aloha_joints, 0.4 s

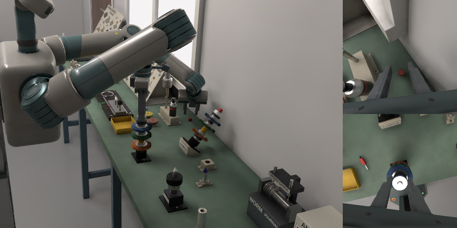R joints 124 15 -115 122 113 -62 116, 443 -17 1039, 0 0 -100, -38 -92 0, 37. L joints 96 14 -122 71 -105 84 128, 773 238 899, 24 55 -80, 92 -39 0, 42. Torso joints 707. Base. Camera -14 -1385 1730, 35 83 -43, 93 -37 5
[1.681, 0.238, -2.136, 1.238, -1.831, 1.467, 2.232, 0.33, 2.169, 0.259, -2.009, 2.128, 1.967, -1.077, 2.030, 0.29, 0.707, 0.000, 0.000, 0.000]

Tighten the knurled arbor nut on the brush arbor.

[1.681, 0.238, -2.137, 1.238, -1.831, 1.467, 2.232, 0.33, 2.289, 0.195, -2.147, 2.127, 2.070, -0.927, 2.872, 0.00, 0.707, 0.000, 0.000, 0.000]
